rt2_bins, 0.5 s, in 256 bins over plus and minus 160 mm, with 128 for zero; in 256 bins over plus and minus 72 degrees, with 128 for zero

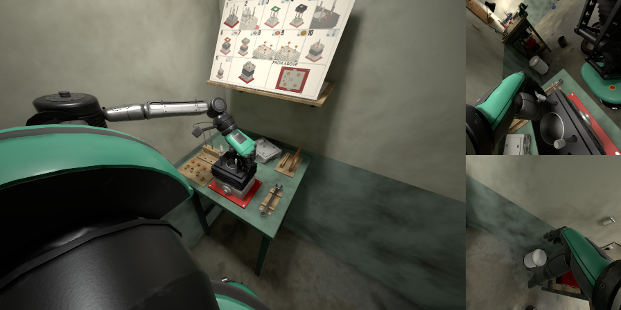R 378 -440 403, 0 0 -100, 100 0 0, 96, tips 15 -12 123, 21 106 124, 4 106 125, -13 107 122, -28 104 102. L 368 314 151, 2 -6 -100, -8 100 -6, 6, tips 15 -32 124, 15 -62 126, 7 -43 73, -10 -42 64, -22 -40 58. Base. Head 45 39. Camera 86 60 553, 51 54 -66, 70 -71 -4

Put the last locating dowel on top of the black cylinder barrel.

0 128 128 128 128 128 128 0 128 128 128 128 128 128 128 128 128 128 128 128 128 128 128 128 128 141 128 128 128 239 128 128 128 128 128 128 128 128 129 128 129 129 128 128 129 128 128 128 128 128
